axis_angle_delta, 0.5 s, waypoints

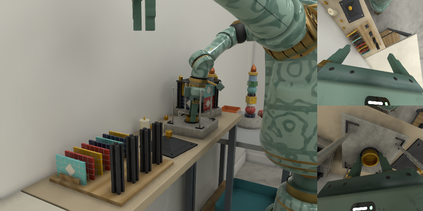R 426 -30 55, 11 7 -99, -56 83 0, 47. L 360 360 388, 0 0 -100, -78 62 0, 110. Base. Camera -83 943 379, 55 -80 -25, -83 -56 0

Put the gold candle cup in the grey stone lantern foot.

right position: 0.0 0.0 0.0; gripper: 7.2
left position: 0.0 0.0 -0.1
base: 0.1 0.0 -0.1
